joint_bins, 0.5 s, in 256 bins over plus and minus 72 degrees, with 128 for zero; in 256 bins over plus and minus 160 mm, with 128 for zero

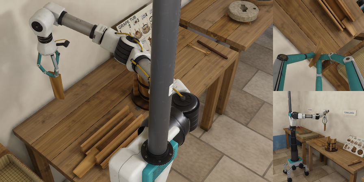R joints 85 26 -63 53 -111 106 93, 694 -187 391, 3 -2 -100, -33 94 -3, 7, tips 0 -17 198, 4 4 197, -5 4 197. Torso joints 523. Base. Camera -343 459 1459, 46 -54 -71, -76 -65 0

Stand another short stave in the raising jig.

125 163 124 155 141 125 76 10 128 128 128 129 128 129 127 128 129 130 128 128 128
